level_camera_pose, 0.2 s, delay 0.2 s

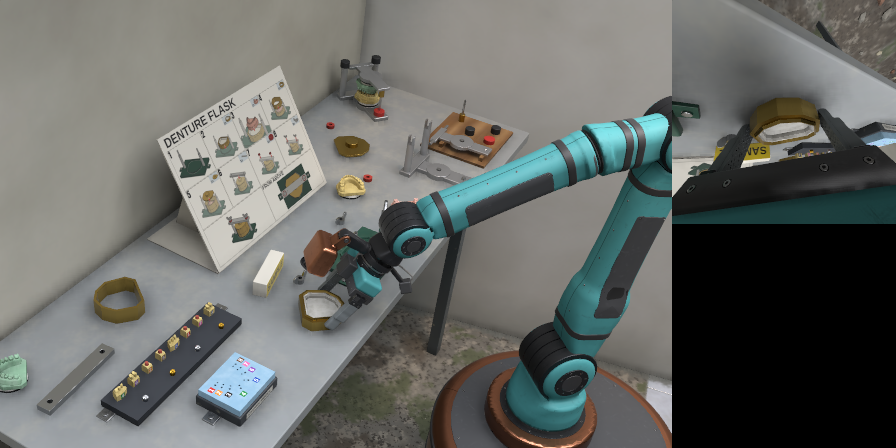R 78 1118 1244, -58 81 -9, 15 0 -99, 91. Camera 1142, 5 59 80, 100 -8 0
R520780561442581491515500401091

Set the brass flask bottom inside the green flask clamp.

R520763563442581493512500401081
